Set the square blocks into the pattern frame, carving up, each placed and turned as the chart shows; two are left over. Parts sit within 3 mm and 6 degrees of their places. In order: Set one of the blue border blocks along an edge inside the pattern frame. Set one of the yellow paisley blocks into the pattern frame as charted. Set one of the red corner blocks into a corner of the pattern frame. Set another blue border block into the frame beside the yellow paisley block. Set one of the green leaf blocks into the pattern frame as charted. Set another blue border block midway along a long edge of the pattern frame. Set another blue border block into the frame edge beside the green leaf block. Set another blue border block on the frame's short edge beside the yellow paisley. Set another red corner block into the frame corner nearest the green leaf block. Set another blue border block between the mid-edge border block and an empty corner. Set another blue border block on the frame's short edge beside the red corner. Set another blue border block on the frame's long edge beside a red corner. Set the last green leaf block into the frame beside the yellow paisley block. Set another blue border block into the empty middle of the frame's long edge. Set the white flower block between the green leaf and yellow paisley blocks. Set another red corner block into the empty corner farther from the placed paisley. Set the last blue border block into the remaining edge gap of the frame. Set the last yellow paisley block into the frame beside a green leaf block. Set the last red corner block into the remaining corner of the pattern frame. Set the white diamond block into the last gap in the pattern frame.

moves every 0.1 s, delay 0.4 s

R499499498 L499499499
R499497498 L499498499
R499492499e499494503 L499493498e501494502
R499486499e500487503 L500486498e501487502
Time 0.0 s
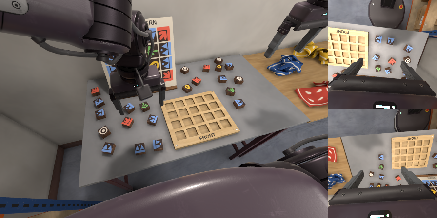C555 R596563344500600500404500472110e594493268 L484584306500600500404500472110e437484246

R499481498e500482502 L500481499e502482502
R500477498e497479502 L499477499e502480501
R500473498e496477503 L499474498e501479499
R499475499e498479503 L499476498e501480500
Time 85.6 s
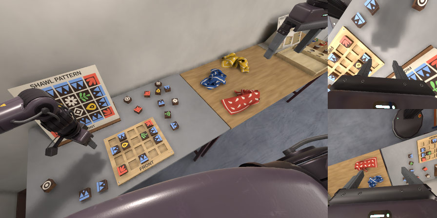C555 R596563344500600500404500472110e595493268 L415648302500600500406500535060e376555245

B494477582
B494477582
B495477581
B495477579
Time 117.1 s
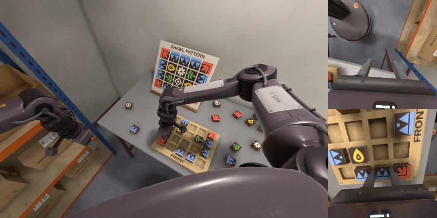C555 R506676327501600500449500414039e570570317 L416648301500600500406500535060e376555244

R499482500
R493482500e493489504
R484486501500500500514e484492505
R468490505500501500500
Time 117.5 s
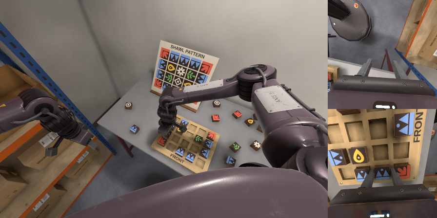C555 R506675327501600500449500414046e569570318 L416648302500600500406500535060e376555244

R454494508500502500500
R442496509500503500500
R436499509500503500500
R438500508500503501500
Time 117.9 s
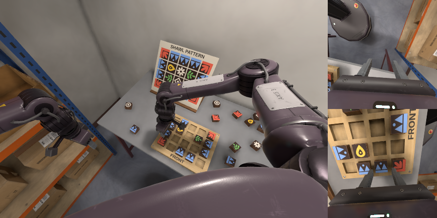C555 R502669328500600500449500414059e567567319 L416648302500600500406500535060e376555244

R447502507
R462506506501502500500
R477510504
R491507502
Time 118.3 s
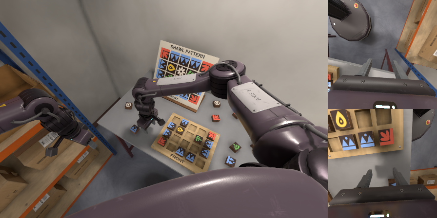C555 R478667332501600499446500416060e544569319 L416648301500600500406500535060e376555244

R499502501501500501500
R502499500
hold
hold
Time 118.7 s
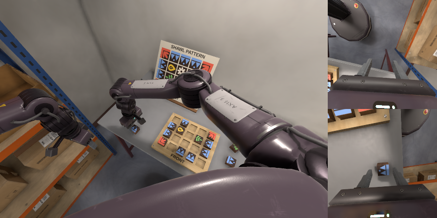C555 R459671335501600499443500418060e523572312 L416648301500600500406500535060e377555245

R501508500
R501516500500500500473
R501516499
R501511499500500500469
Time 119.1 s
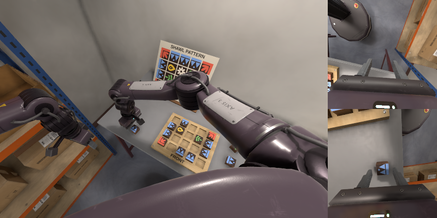C555 R459671335500600500443500418060e523572312 L416648301500600500406500535060e376555244

hold
hold
R503499499
hold
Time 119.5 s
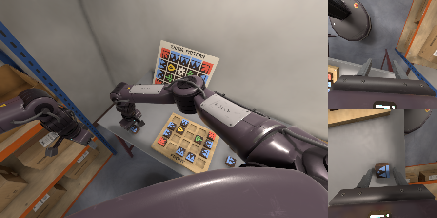C555 R459676336500600500443500418060e521575310 L416648301500600500406500535060e377555244

hold
R501498499
R501490499e499493501
R502480498e504487506
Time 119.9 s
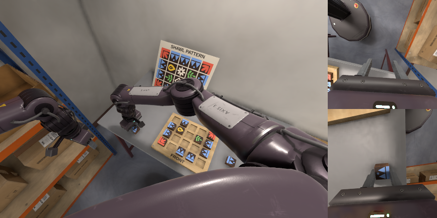C555 R459678336500600500443500418039e520576309 L416648301500600500406500535060e377555244

R508475496e512486511
R514475492
R526480487500499500500
R537487481500498500500
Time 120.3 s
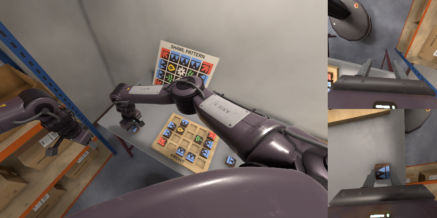C555 R459674336500600500443501418039e522573311 L416648301500600500406500535060e377555244

R546494476499498500500
R551497473499498500500
R553500472500498500500e550498504
R552500472500498500500e548498500
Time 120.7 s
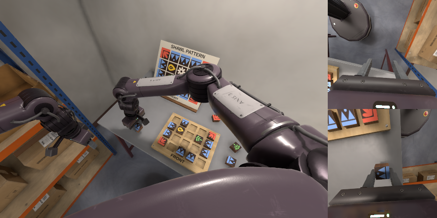C555 R469665330500600501444501417039e537568318 L416648301500600500406500535060e377555244

R549500473499498500500e545498497
R545502475499498500500
R537505481500498500500
R529507485
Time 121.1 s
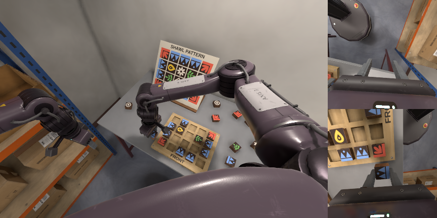C555 R491665319500600501447501415039e559568320 L416648301500600500406500535060e376555244

R519506489
R511504494500499500500
R506502497
hold
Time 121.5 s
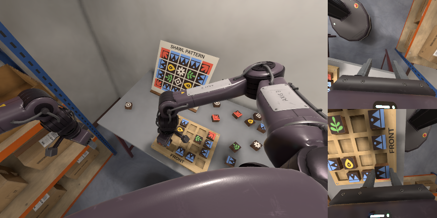C555 R506666311500600500449500414039e572568318 L416648302500600500406500535060e376555244

hold
hold
hold
hold
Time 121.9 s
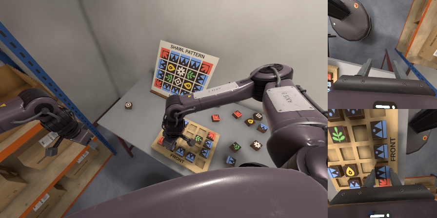C555 R510668308500600500449500414039e578569316 L416648302500600500406500535060e376555244

hold
R500500499
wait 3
R499505502506500501500
R498511503512500503500
R500512498509500502500
R502509494
R501507497496500499500
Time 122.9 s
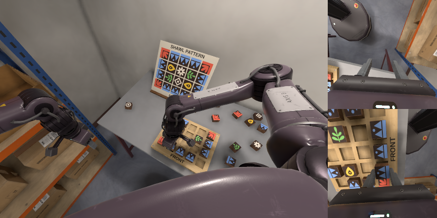C555 R510668309499600502449501414039e578569316 L416648302500600500406500535060e376555244

R500506501492500498510
R500505501492500498503
R500503501494500499507e495498502
R500502500
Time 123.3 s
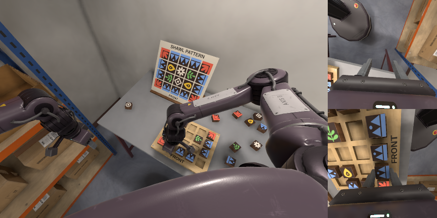C555 R510673308498599511449508414039e577572315 L416648302500600500406500535060e376555245

R500498500
R501490499
R502482499
R508482499500501500500
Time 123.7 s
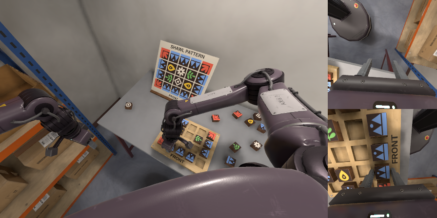C555 R510676309500600500449500414049e575572315 L416648302500600500406500535060e376555244

R516486499500502500518
R530491500500504500500
R545494500500507500500
R556497499500508500500e550488474
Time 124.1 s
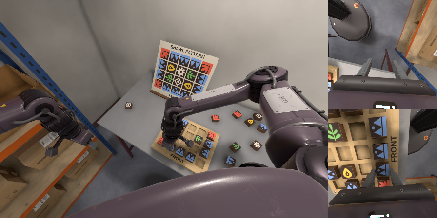C555 R510671309500600500449500414042e576570316 L416648302500600500406500535060e376555245

R562499498500509500500e554485466
R565500498500510500500e551486458
R565500499500510500500
R564500499500509500500
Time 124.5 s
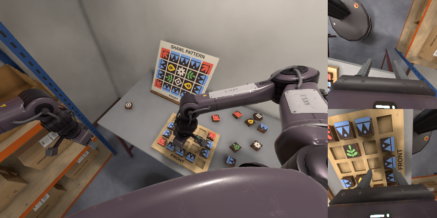C555 R526667309500600500442500418060e590567311 L416648302500600500406500535060e376555244

R564500499500509500500
R564499499500510500500
R563499499500510499500
R558501499500509499500
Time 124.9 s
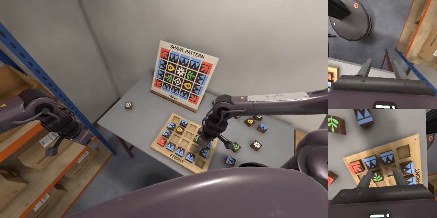C555 R557667309500600500430500428060e617559286 L415648302500600500406500535060e376555245

R551503500500508500500
R538507499500506500500
R523510499
R511507499500502499500
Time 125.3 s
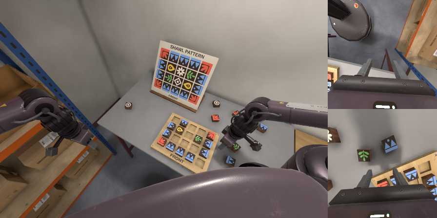C555 R581667309500600500421500438060e624554269 L415648302500600500406500535060e375555245

Re500503500
hold
hold
hold
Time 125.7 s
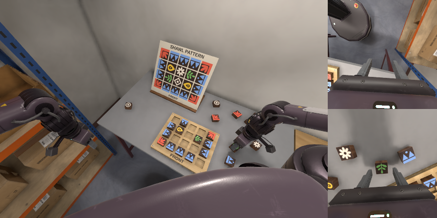C555 R596671309500600499417500444060e626552262 L415648302500600500406500535060e375555245

hold
R498500499
hold
hold
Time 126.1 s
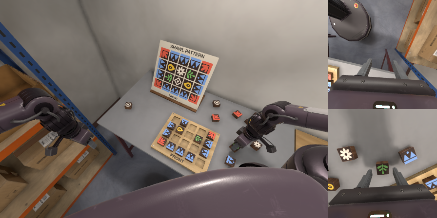C555 R596670309500600500417500445060e627552261 L415647302500600500406500535060e375555245

hold
R499507498
R499516498501500500473
R500516499
R500510499500500500469
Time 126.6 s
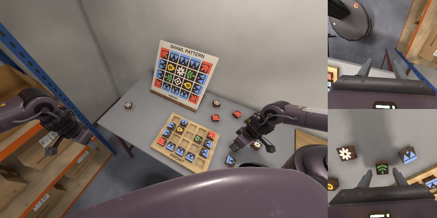C555 R596670309500600500417500445060e627552261 L415648302500600500406500535060e376555245

R499505499
hold
hold
R500499499
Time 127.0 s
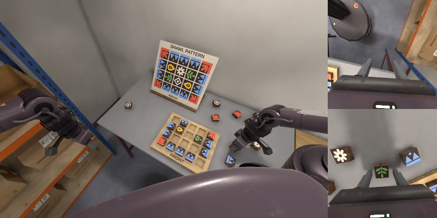C555 R596676308500600500417500445050e626553265 L415648302500600500406500535060e375555245

R500491499
R499481499
R492475499500499500500
R484474501500497500500
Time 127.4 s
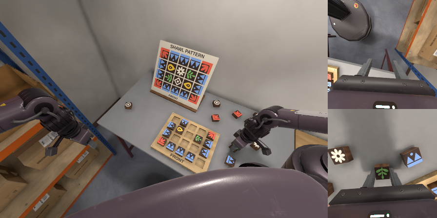C555 R596677309500600500417500445039e626553266 L415648302500600500406500535060e376555245

R470480504500495500500
R456487506500493500500
R444494508500491500500
R437498509500490500500e481511554
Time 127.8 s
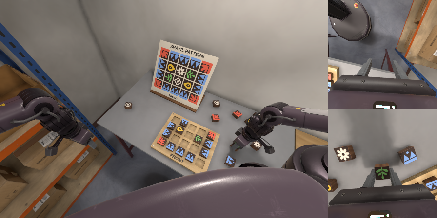C555 R593669309500600500417500444039e626552261 L415648302500600500406500535060e375555245

R435499508500489500500
R436498510500489500500
R436500507500490500500
R436500507500490500500
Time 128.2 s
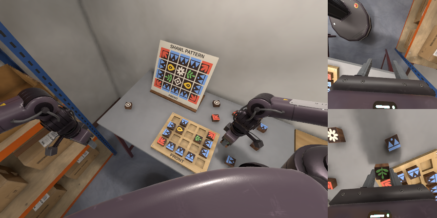C555 R576664312500600500423500436039e624554271 L415648302500600500406500535060e375555245

R439500507500490501500
R444501507500491501500
R455504506500492500500e457507527
R465506504501494500500e464506519
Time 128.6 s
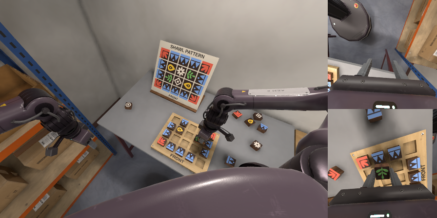C555 R548665316500600500435500424039e610559295 L416648302500600500406500535060e376555245

R477505502501496501500e476504511
R487504501500498501500e485504506
R495501500
hold
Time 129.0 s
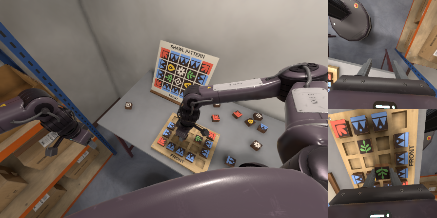C555 R522666319501600500447500415039e586565313 L416648302500600500406500535060e376555244

hold
hold
hold
hold
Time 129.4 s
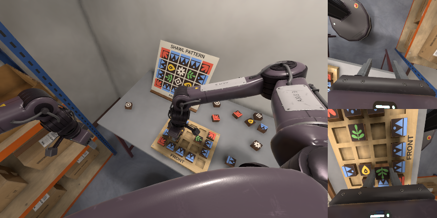C555 R517668320500600500449500414039e583565314 L416648302500600500406500535060e376555244

hold
R502500500
hold
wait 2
R500506501507500501500
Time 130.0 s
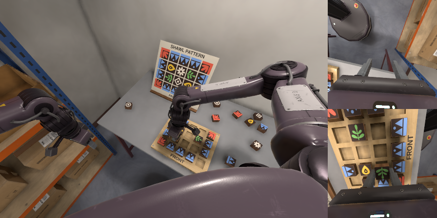C555 R517668320500600500449500414039e583565314 L416648302500600500406500535060e376555244

R500512502512500503500
R501512497509500503500
R503509494503500501500
R502507497496500499500
R500507500491500498510
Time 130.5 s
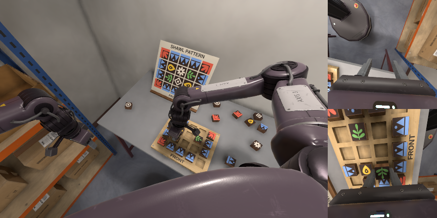C555 R517669321499600504449503414039e584566314 L416648302500600500406500535060e376555244

R500505501492500498503
R500503500495500499507
R501501500497500499500
hold
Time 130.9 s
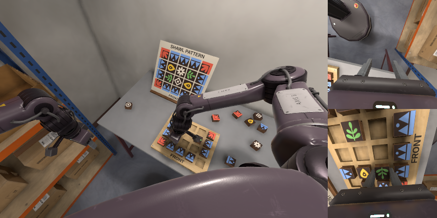C555 R517674320498600507449505414039e583569314 L416648302500600500406500535060e376555245

R500499499
R500498499
R500490499
R502482499501499500500
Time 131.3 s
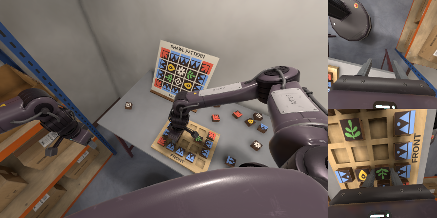C555 R517675320500600500449500414042e582569314 L416648302500600500406500535060e376555244

R507482497500496500500
R515486493500491500514
R528490487500482500500e525487490
R541494481500473500500e535487482
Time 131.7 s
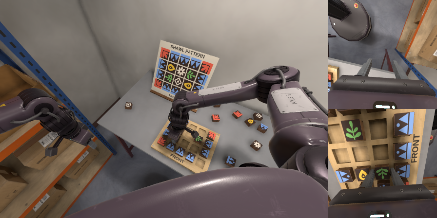C555 R517674320500600500449500414046e582569314 L416648302500600500406500535060e376555244

R552497476500467500500e544488472
R558499472500463500500e548487463
R560500472499461500500
R559500472499461500500
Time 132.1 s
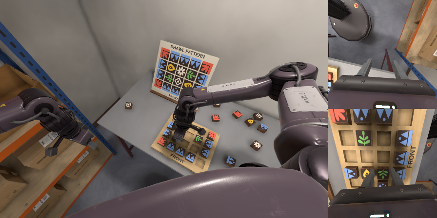C555 R527667316500600500468500405046e594563309 L416648302500600500406500535060e376555244

R556500473500462500500
R554500474500463500500
R552501475500465500500
R549502477500468500500
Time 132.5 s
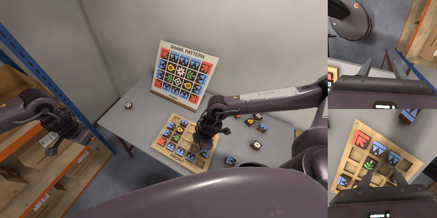C555 R548667306500600500517500401060e610558295 L416648302500600500406500535060e376555244

R538506482500475499500
R525510488500483499500
R512508494500491500500
R504503498500497500500
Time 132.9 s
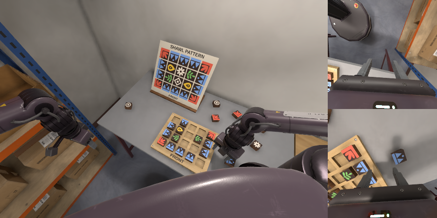C555 R574667294499600500570500429060e627553259 L415648302500600500406500535060e376555245

hold
hold
hold
hold
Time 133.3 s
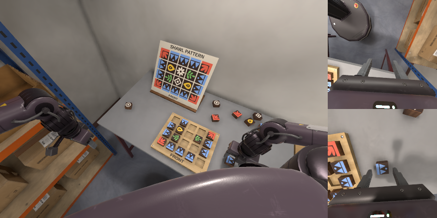C555 R584671290500600500584500446060e628551254 L415648302500600500406500535060e376555245

R499499499
R498499499
hold
hold
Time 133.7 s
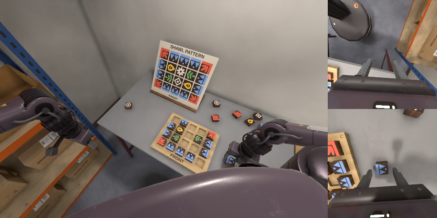C555 R584671290500600500584500446060e628551254 L415648302500600500406500535060e376555245

hold
R500508499
R501516499500500500473e497502520
R501516499e497502519
R500511499500500500469e498503513
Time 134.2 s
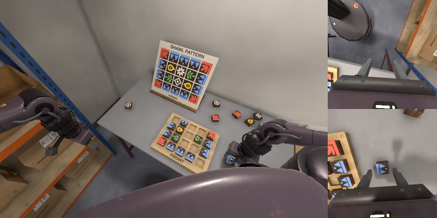C555 R584671290500600500584500446060e628551254 L415648302500600500406500535060e376555245

R500505499e500501509
hold
hold
hold
